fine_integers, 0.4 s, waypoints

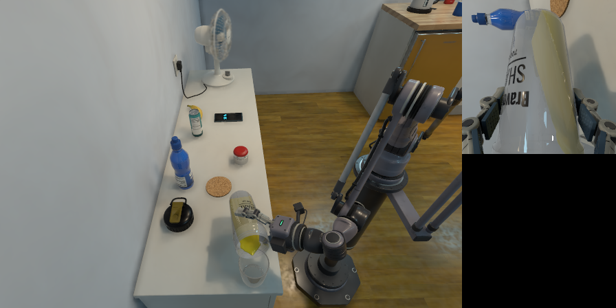R 479 212 935, 81 -46 -35, -29 20 -94, 81. Camera 497 583 1558, 2 -72 -69, -100 1 -4
47864,21193,93488,-10725,19076,-13028,8081

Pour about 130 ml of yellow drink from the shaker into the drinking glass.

47906,21319,93834,-10932,18695,-13749,7122
